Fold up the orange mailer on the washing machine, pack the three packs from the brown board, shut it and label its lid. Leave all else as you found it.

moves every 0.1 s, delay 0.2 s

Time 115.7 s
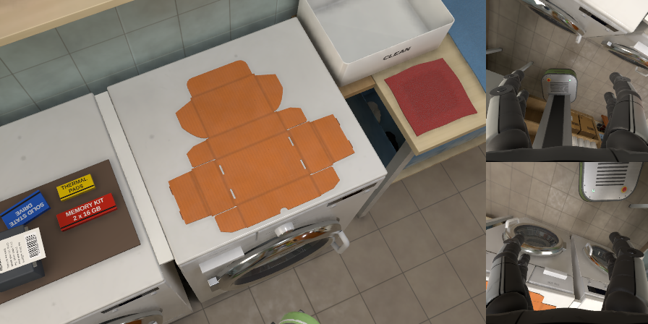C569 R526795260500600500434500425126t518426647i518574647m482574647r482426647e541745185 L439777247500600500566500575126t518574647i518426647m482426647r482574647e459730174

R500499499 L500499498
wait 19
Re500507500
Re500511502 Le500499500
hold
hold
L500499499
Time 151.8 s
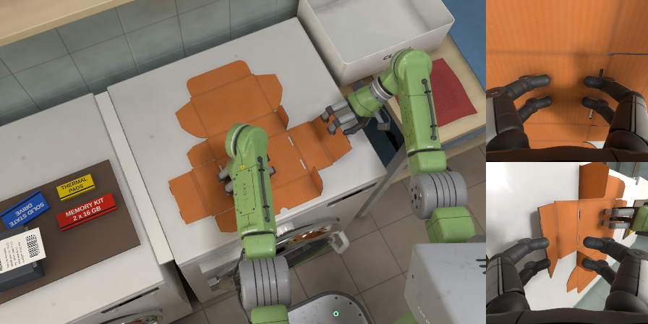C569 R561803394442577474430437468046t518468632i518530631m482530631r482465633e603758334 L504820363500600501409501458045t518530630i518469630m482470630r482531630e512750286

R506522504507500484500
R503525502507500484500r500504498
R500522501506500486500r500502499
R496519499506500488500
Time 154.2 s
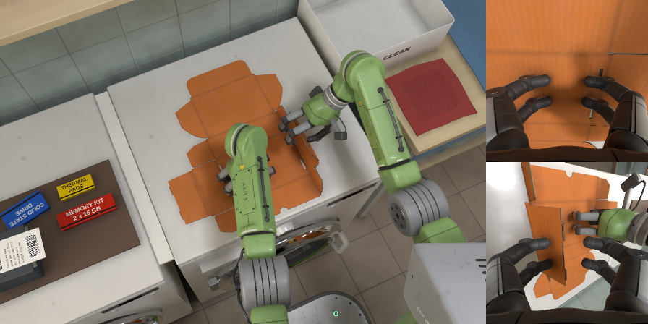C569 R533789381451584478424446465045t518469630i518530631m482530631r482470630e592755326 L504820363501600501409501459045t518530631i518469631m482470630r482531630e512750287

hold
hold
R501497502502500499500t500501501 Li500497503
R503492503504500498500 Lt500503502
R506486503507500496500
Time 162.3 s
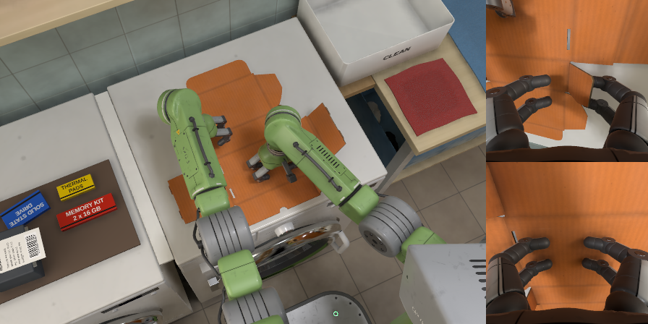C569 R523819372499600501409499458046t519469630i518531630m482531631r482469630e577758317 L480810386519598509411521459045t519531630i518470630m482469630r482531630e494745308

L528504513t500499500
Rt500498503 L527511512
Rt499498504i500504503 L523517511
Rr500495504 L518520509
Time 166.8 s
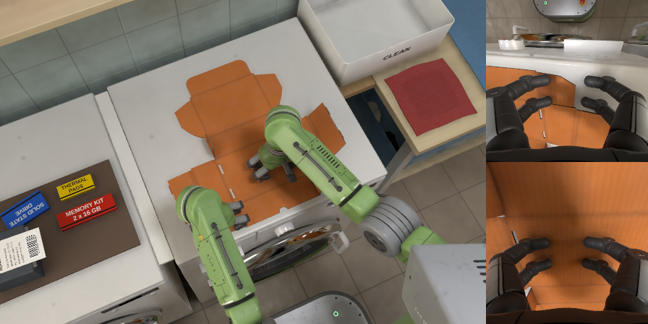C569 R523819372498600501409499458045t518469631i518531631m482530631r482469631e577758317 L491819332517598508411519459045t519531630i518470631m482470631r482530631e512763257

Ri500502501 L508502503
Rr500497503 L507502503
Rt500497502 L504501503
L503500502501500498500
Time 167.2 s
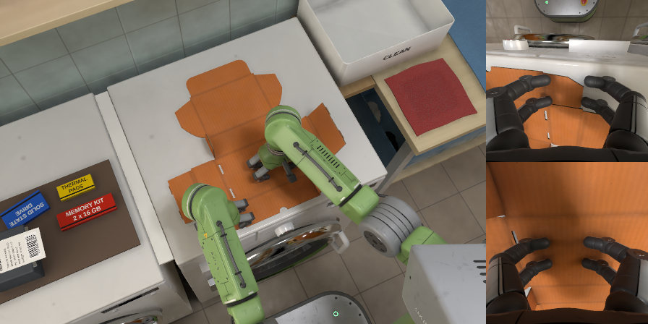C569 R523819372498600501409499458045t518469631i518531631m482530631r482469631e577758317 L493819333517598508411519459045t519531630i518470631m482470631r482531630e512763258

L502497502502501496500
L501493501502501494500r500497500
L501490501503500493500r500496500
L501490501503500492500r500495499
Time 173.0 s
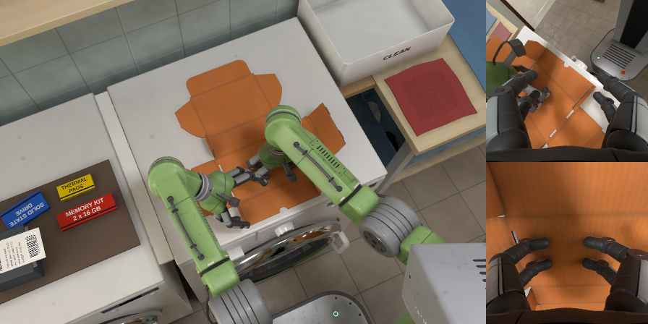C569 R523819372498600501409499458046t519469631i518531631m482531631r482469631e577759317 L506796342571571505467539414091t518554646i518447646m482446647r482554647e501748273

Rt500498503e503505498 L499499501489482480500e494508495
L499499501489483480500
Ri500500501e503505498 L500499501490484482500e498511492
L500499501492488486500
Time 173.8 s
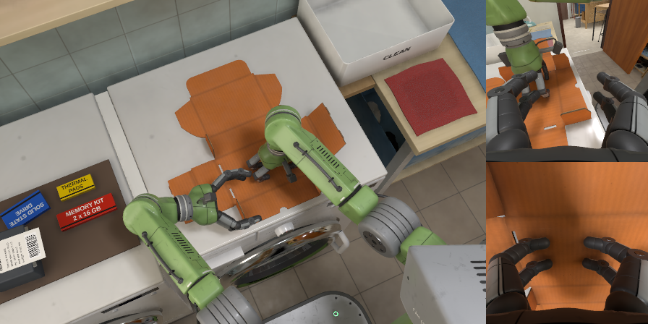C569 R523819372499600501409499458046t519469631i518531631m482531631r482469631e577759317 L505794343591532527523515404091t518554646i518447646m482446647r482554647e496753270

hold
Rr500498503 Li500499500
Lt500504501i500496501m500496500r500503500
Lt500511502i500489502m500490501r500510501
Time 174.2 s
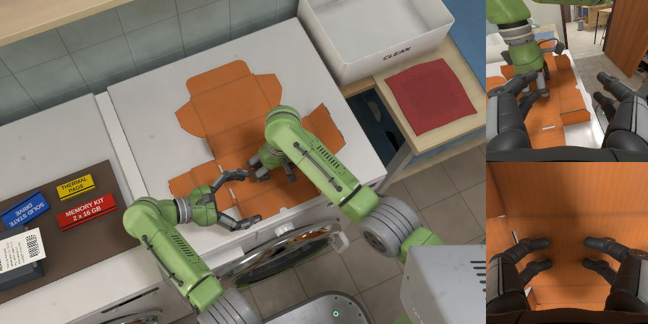C569 R523819372499600501409499458046t519469631i518531631m482531631r482469631e577759317 L505794343591530529526514404091t518554646i518447646m482446647r482554647e497754269

Lt500516501i500484501m500484501r500516501
Lt500515499i500484499m500484499r500516499
hold
Lt500505499i500495499m500495499r500505499
hold
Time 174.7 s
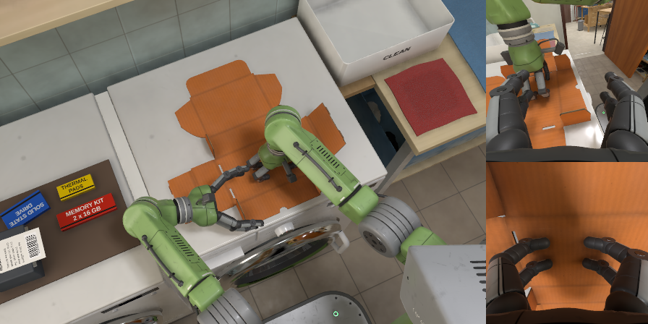C569 R523819372499600501409499458046t519469631i518531631m482531631r482469630e577759317 L505794343591530529525514404122t518569648i518431647m482431648r482569647e497754269

hold
L501502501t500493500i500504500m500504500r500495500
L502504501500500501500t500487500i500510500m500510500r500490500
L502507501i500512500m500512500r500488500
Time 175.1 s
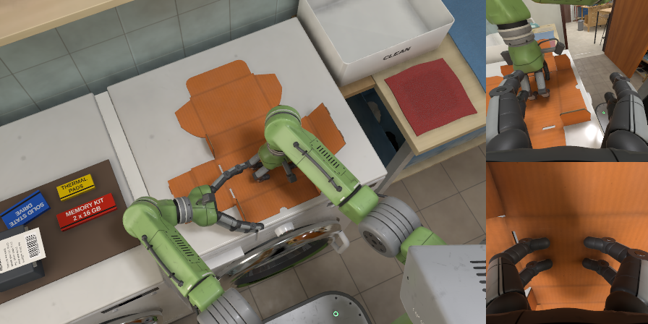C569 R523819372499600501409499458046t519469631i518531631m482531631r482469630e577759317 L505794343591530529525514404126t518574647i518426646m482426646r482574646e497754269

L501510501t500491500i500511500m500511500r500488500
Rt499498503 L500511501t500494500i500511500m500511500r500489500
Ri500498501 L500511501t500495500i500505500m500504500r500495500
L500512500t500495500i500505500m500504500r500496500
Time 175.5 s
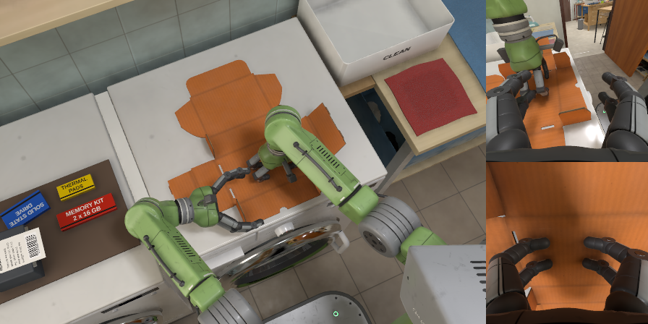C569 R523819372499600501409499458046t519469631i518531631m482531631r482469630e577759317 L506797343591531529525514404107t518561647i518438647m482438647r482562647e497756269

Rt500498503 L500511501t500503500i500505500m500505500r500494500
L500511501t500492501i500522500m500522500r500478500
L500511501t500500499i500501500m500502500r500499500
L501512500t500493500i500507500m500507500r500494500
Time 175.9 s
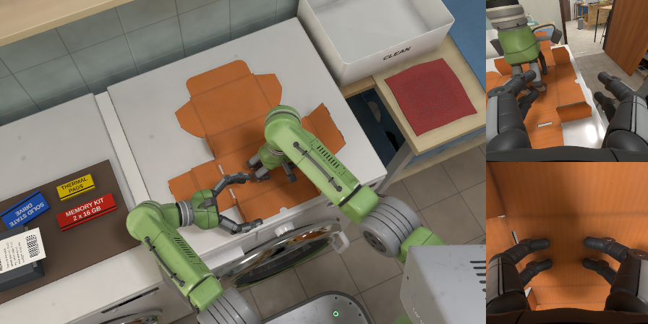C569 R523819372499600501409499458045t518469631i518531631m482531631r482469630e577759317 L506801343591531529525514404095t518556647i518445647m482444647r482555647e496758270

L500511501t500502499i500490499m500490499r500511499
L499509503t500501500
L498506506500500500500i500493500r500507500
L497500508500500499500m500497500
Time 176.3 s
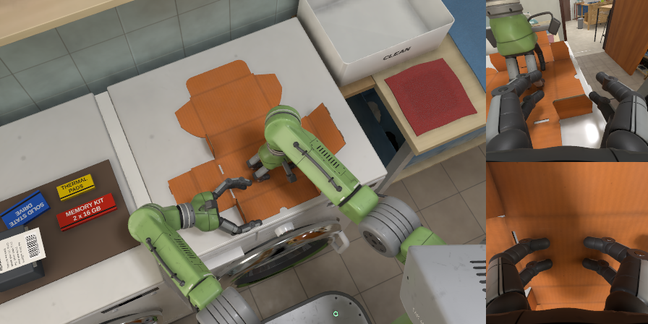C569 R523819372499600501409499458045t518469631i518531631m482531631r482469630e577759317 L506806343591531529525514404083t518552647i518453647m482453647r482547647e496759271

L496493510501500498500
L495488512502500496500
Ri500499501 L494485512502500495500
Rt501498503 L493484513502500494500
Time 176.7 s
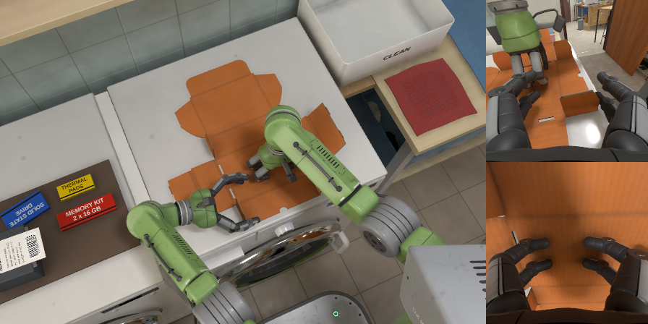C569 R523819372499600501409499458045t518469631i518531631m482531631r482469630e577759317 L504806346591529529525514404092t518554647i518446647m482446646r482555647e493759274

L492485515502500494500r500494501
L492487517502499495500r500492501
R503515496498500500500 L492489518501499497500r500490501
L492491519501499498500r500489501
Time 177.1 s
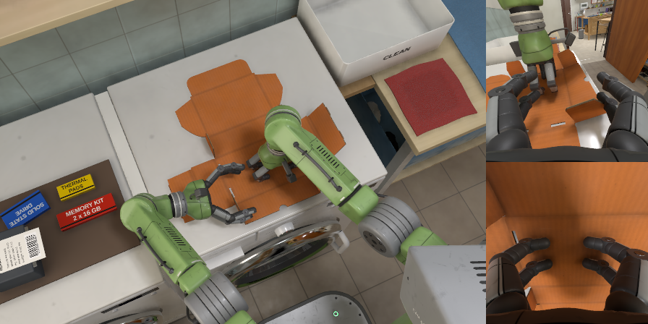C569 R523819373498600501409499458044t519470631i518530630m482531631r482469630e577759317 L502799350593521529526515405092t518554647i518446647m482446647r482560646e489757278

R504515495 L491493520r500488501
Rt500497503m500499500r500499503 L490497520502498500500r500487502
L490501519502496500500r500486502
Ri500501501 L491505517502495500500r500485502
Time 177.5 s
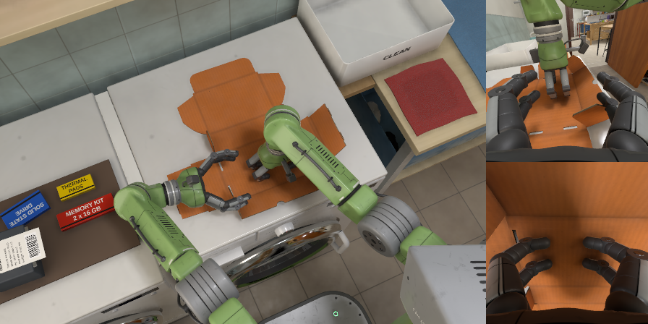C569 R522819373499600501409499458044t519470631i518530630m482531631r482469630e577759317 L498795357594517531528514405092t518554647i518446647m482446647r482560645e485754284

L492508515503495500500r500486502
Rt499497503r500500503 L493510512503495501500r500489502
L495511509503495501500r500494501
L497510505r500500501
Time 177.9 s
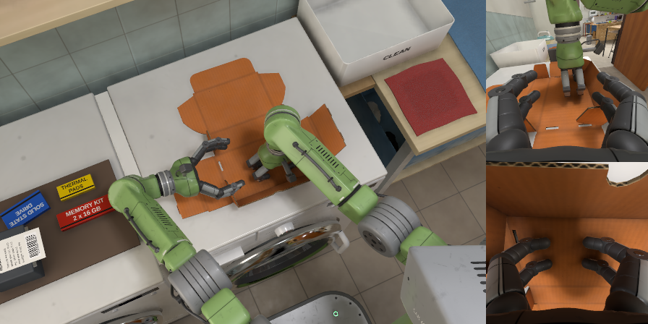C569 R522819373499600501409499458043t519470631i518530630m482530630r482469630e577759317 L494794365592516537535513407092t518554647i518446647m482446647r482549647e482754288

Rt500496503i500502502 L499508503503498500500r500506500
Rm500501500 L500506501r500510500
Lr500512499
Lr500514498
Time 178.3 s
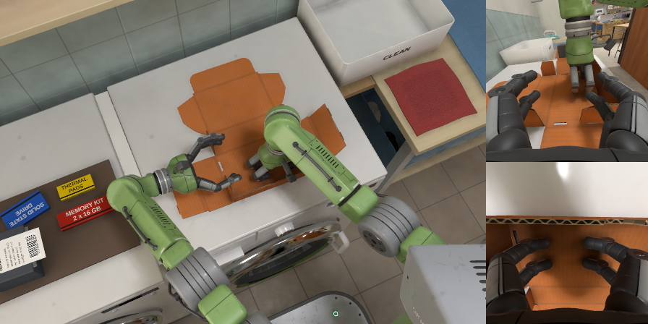C569 R523819373499600501409499458043t518470630i518530630m482530630r482469630e577759317 L492796368590516541539514409092t518554647i518446647m482446647r482540648e481754289

Lr500515498
Rt500495503i500503502 Lr500516498
Lr500515497
Lr500515497
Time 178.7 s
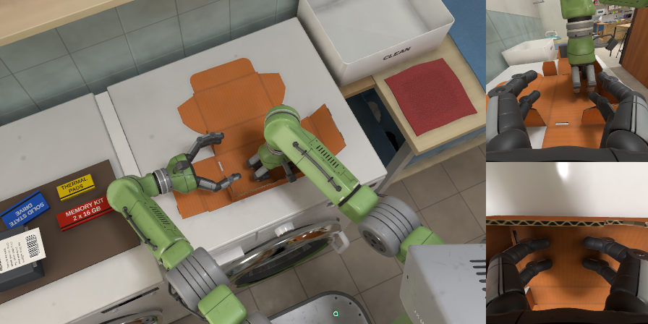C569 R523819373499600501409499458043t518470630i518530630m482531630r482469630e577759317 L491796368589516542540515409092t518554647i518446647m482446647r482546648e481755289

Lr500514497
Lr500514497
hold
Rt500494503
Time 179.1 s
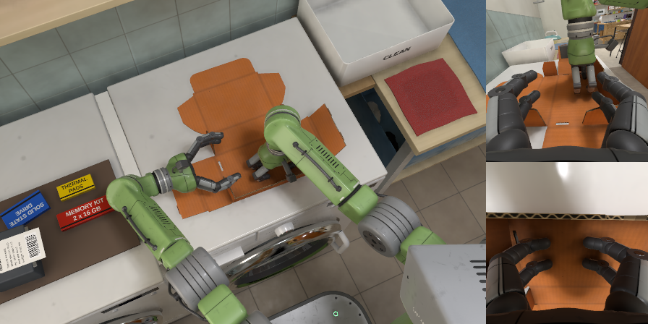C569 R523819373499600501409499458044t518470630i518530630m482531630r482469630e577759317 L491795369589516542540515409092t518554647i518446647m482446647r482552647e481754289

Ri500504502 Lr500511498
Ri500504503r500499504
hold
L503508498r500509499
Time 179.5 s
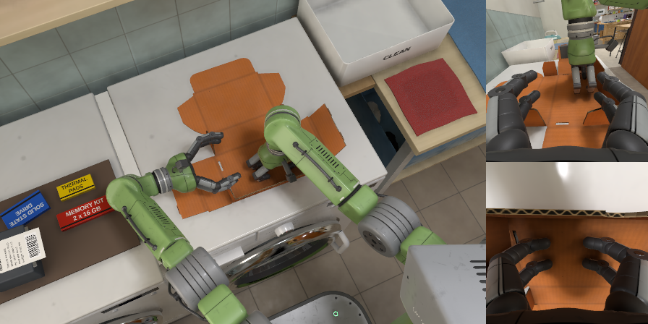C569 R523819373499600501409499458044t518470630i518530630m482531630r482469630e577759317 L491795369589516542540514409092t518554647i518446647m482446647r482555646e481754289

Ri500505503 L502508499502501501500r500508499e501506500
L502508501502502501500r500507499
L502508502502503500500r500506499
L502508502r500505499
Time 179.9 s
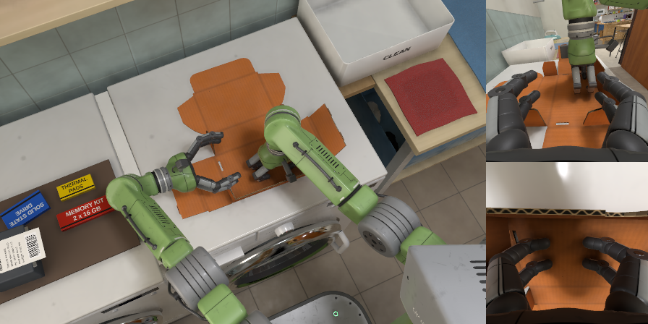C569 R523819373499600501409499458044t518470630i518530630m482531630r482469630e577759317 L491795369590516541539514409092t518554647i518446647m482446647r482557646e480754289

Rt501494503i500506503 L502507501502502500500
Rr500500504 Lr500504499
Lr500504499
Rt500494504i500506503 Lr500503499
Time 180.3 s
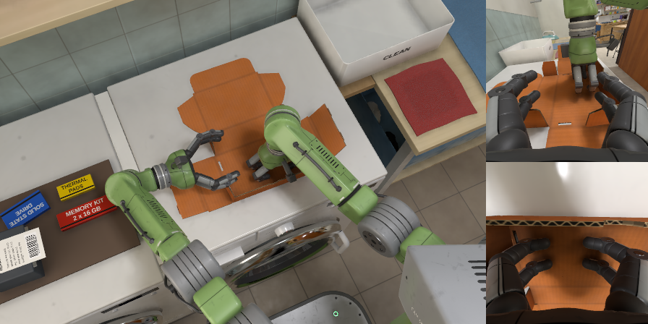C569 R523819373499600501409499458044t518470630i518530630m482531630r482469630e577759317 L491796370591516539537514408092t518554647i518446647m482446647r482557647e478753293

Ri500506503
Rr500499504 Lr500503499
L502506499
L502506500r500503500
Ri500507503 L502506501r500503500
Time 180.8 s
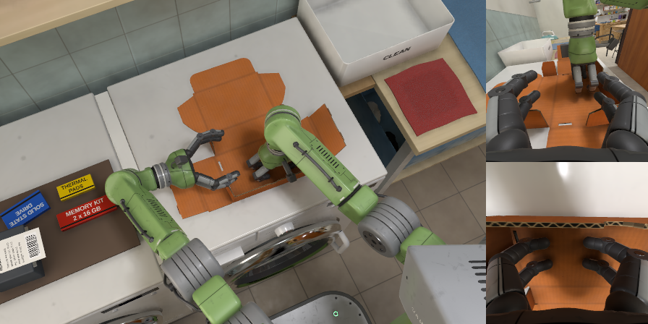C569 R523819373499600501409499458045t519469631i518530630m482531630r482469630e577759317 L491796370591516538536514408092t518554647i518446647m482446647r482555646e478753293

L502505502
L503505502
Rt499495503 L503504502
L502504501r500503499
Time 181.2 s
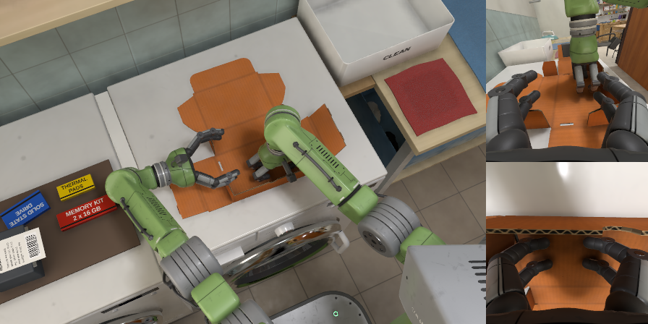C569 R523819373499600501409499458045t519469631i518530630m482531630r482469630e577759317 L491796371591516538536514408092t518554647i518446647m482446647r482555647e478753294

hold
Lr500502499
hold
Rt500495504r500498504
R503512496
R503508496
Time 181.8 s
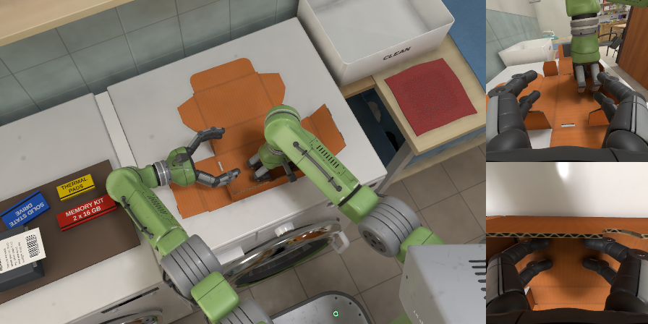C569 R523819373499600501409499458046t518469631i518531630m482531630r482470630e577759317 L491796372591516538536515408092t518554647i518446647m482446647r482554646e478753295

R503500496i500506503 Lr500502500
R503492496
R502482498499501501500t500498501i500501501r500498501
R501473500499502501500t500502498i500496498r500500498
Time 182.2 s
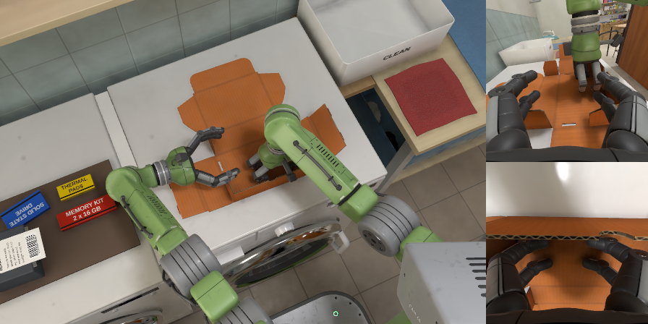C569 R523819372499600500409499458054t518466633i518536633m482531630r482469633e577759317 L491797373591516538536514408092t518554647i518446647m482446647r482554646e478753294

R500469501498502500500t500504497i500494497r500501497
R500469501498502499500t500504497 Lr500503500
R500471499
R501476495498501499500
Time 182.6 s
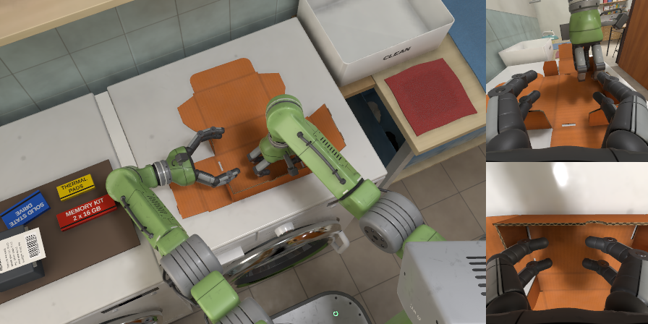C569 R523808372499600498408498460049t518468632i518532631m482531630r482469632e577754318 L491796372591516538536515408092t518554647i518446647m482446647r482554647e478753294

R503483488
R506490481499501500500
R507497478
R507501480
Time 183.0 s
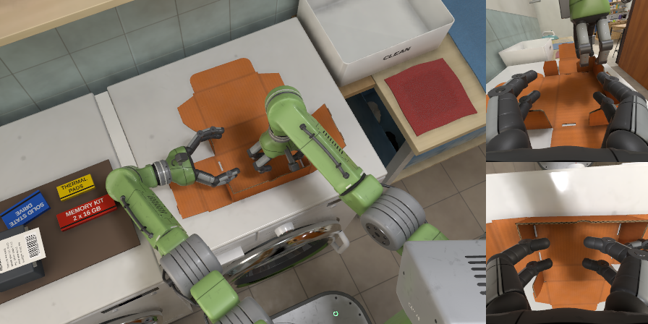C569 R523799369500600496408498462046t518469631i518531631m482531630r482469631e577748318 L491797373591516538536515408092t518554647i518446647m482446647r482554647e478753294

R505509486
R503516492
R501520497
R501522499
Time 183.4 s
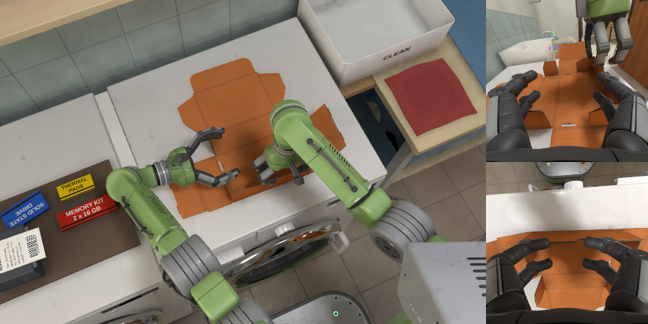C569 R526801362499600496407498462046t518469631i518531631m482531630r482469631e581750312 L491796372591516538536515408092t518554647i518446647m482446647r482554647e478753294

R501522499 Lr500503499
R502522498
R501521498
R501520499 Lr500503499
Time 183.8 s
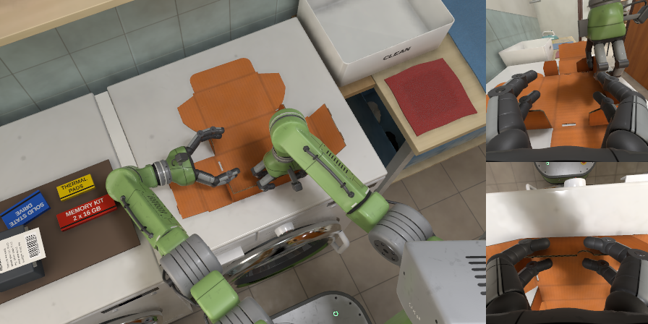C569 R526810362500600496407498462045t518469631i518531631m482531630r482469631e581754311 L491797372591516538536515408092t518554647i518446647m482446647r482554647e478753294

R501518500
R501516500
R501514499
R501512499
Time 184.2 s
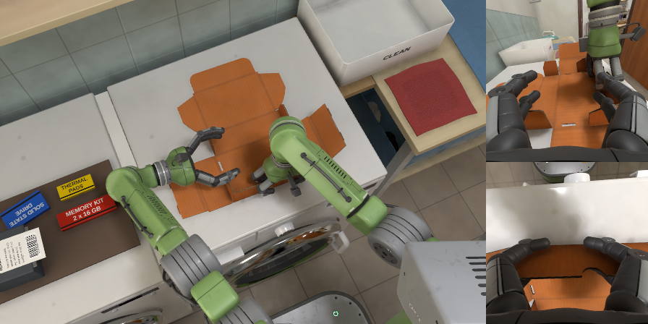C569 R526818361500600496407498462045t518469631i518531631m482531630r482469631e582758311 L491797372591516538536515408092t518554647i518446647m482446647r482553646e478753294

R501513498r500500501
R501514498m500500501
R502514499r500501503
Rm500500503r500501505 Lr500504500
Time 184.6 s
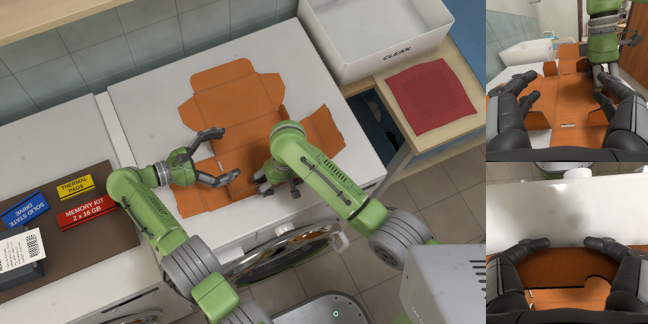C569 R526820362499600498407498462045t518469631i518531631m482531629r482469628e582760310 L491796372591516538536515408092t518554647i518446647m482446647r482553646e478753294

R502513499m500500504
Rr500501506
Rm500499505r500501507 L501503500t500498500i500501500m500502500r500501500
L501500500t500493500i500507500m500507500r500493500
Rr500501507 L501495500t500488500i500511500m500512500r500489500e504504495
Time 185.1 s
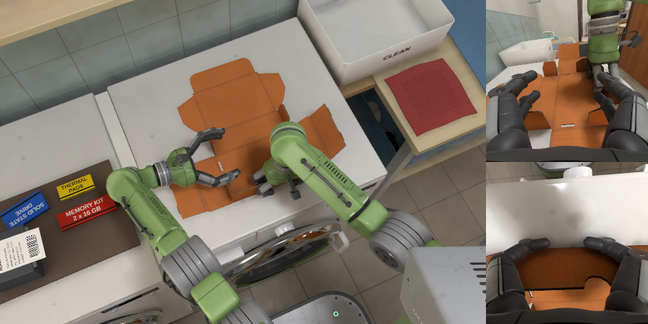C569 R526820362498600499407498462045t518469631i518531631m482531628r482469628e582760310 L491796372591516538536515408092t518554647i518446647m482446647r482554647e478753295

Rm500500505r500501507 L500489504499499500500i500511500m500512500r500489500e506506494
L499485508497497500500t500493500i500511500m500512500r500489500e506507494
Rr500501507e498502503 L499490515493495499500t500496500i500512500m500512500r500488500e505506498
Re498501503 L498497522489492497500t500496500i500512500m500512500r500488500e503503503
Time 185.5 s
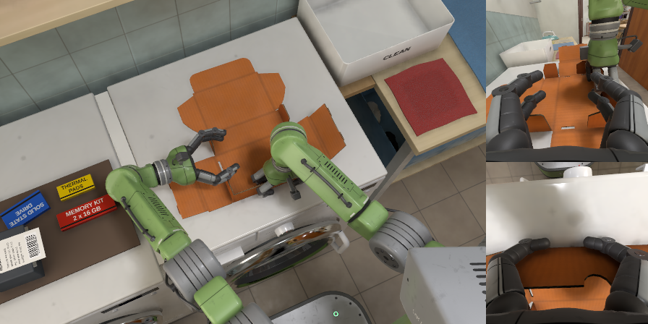C569 R525820362498600499407498462045t518469631i518530631m482530630r482469629e582760310 L491793372591517539537514408071t518543647i518456647m482457647r482543647e479754293

Rt501500500 L497502527486490497500t500494500i500512500m500512500r500488500
L496504529484489497500t500490500i500505500m500505500r500495500
Rr500501507 L496505530484488497500t500488500i500506500m500505500r500494500
Rm500501504 L496506530484488497500t500495499i500509498m500508498r500491498
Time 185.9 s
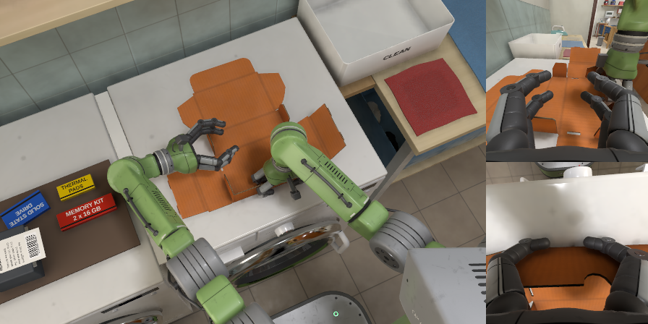C569 R526820362498600499407498462045t519469631i518530631m482530631r482469630e582760310 L490791381586520546547498412052t518537647i518469647m482471647r482530647e480755294

L497507527485489498500t500499500i500502500m500501500r500498500
L498509522488491498500t500498500i500502500m500501500r500498500
Rm500501503r500500506 L498512515492494499500t500488497i500513496m500512496r500487496
L498514508496497500500t500499500i500499500m500499500r500501500
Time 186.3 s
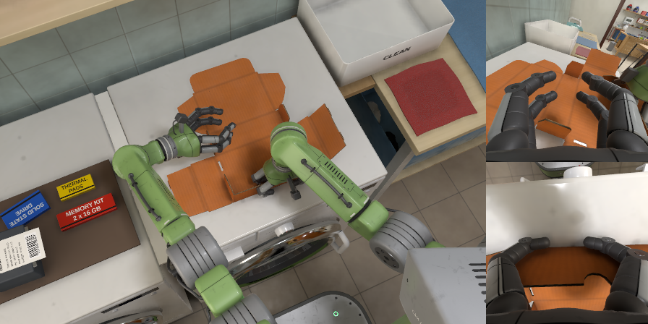C569 R526819362498600500407498462045t519470631i518530631m482531631r482469630e582760310 L489794392580528553559477423039t518530647i518475646m482475646r482525646e480752299

L499516504t500500501
Rt499500500 L499518502
Rr500499506 L499518502
L499517501i500499500
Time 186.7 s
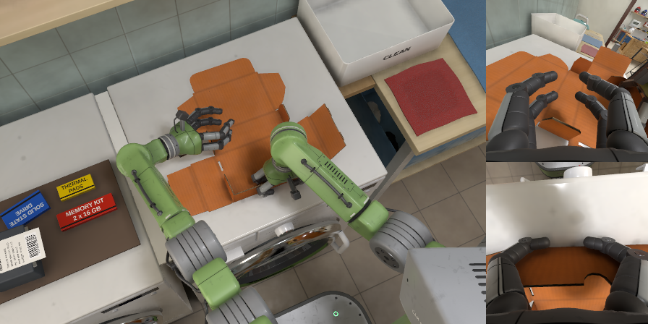C569 R526819362498600500407498462045t519470631i518530631m482531631r482469630e582760310 L489799395578530555562473426035t518526647i518476646m482476646r482524646e479751302

L500516500t500499499
L501514499
Re498507503 L501507497500500500500
Rm500501502 L502500494501500499500e508518485
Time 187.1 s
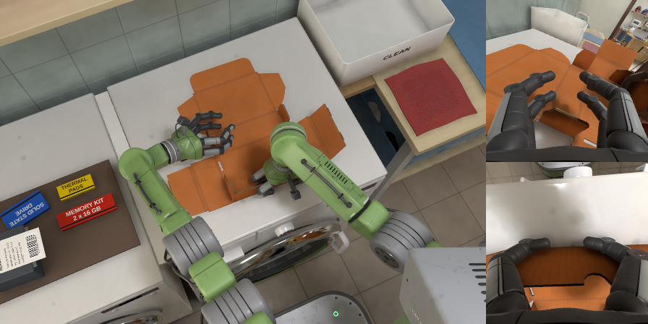C569 R526819362498600500407498462045t518470631i518530631m482531631r482469630e582760310 L489806394578530555562473426036t518526647i518474646m482474646r482526646e478751304

L503493492503500498500e512525479
L504489490505500497500e512523478
Rr500498506 L505486488506500497500m500503500
L505487486505500496500m500504500
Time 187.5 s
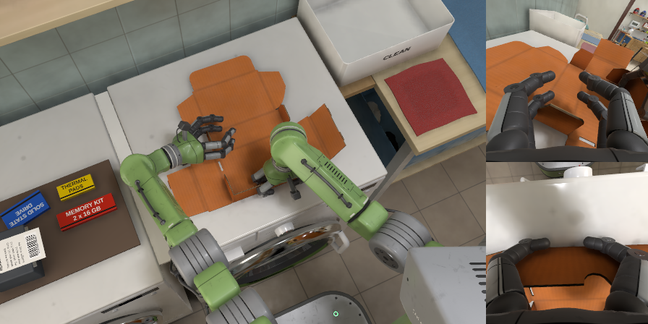C569 R526819362499600500407499462045t518470631i518530631m482531631r482469630e582761310 L490804391578527556562475426035t518526646i518474646m482471646r482526646e480757299

L506488484505500497500m500506500
L507490483504500497500m500508499
L508493482503500498500m500509499
L508496482502501499500m500510499
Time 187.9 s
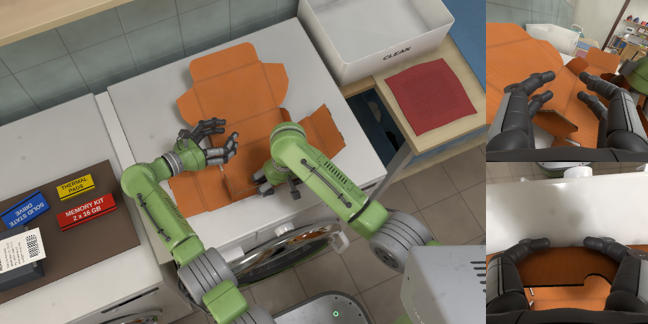C569 R526820362499600500407499462045t518470631i518530631m482531630r482469630e582760310 L492798386579519558561479424035t518526646i518474646m482469647r482526646e485764291

Rt501500500r500497507 L507499481502503499500m500510499
L507501480501505499500m500509499
L506503481500507499500m500508499
L505505482499509499500
